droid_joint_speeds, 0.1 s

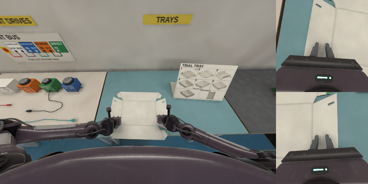R joints 2 56 -56 118 1 -56 -112, 393 -184 18, 54 2 -84, 5 -100 0, 24. L joints 42 58 -102 120 6 -62 -86, 378 171 19, 56 2 -83, 5 -100 0, 24. Torso joints 823. Base. Head 0 54. Camera 124 0 705, 59 0 -81, 0 -100 0

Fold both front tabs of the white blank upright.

[0.00, 0.05, 0.11, 0.09, -0.22, 0.00, 0.09, 0.78, -0.01, 0.08, 0.00, 0.16, 0.03, -0.12, 0.01, 0.78, 0.001, 0.000, 0.000, 0.00, 0.00, 0.00]
